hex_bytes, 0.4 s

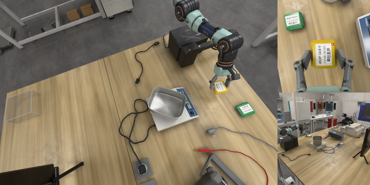R 349 676 296, 8 88 -46, -99 1 -15, 69. Base. Camera 766, -13 91 39, 99 14 0

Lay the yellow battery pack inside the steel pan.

9D3B8A5D47818038E6655800800800
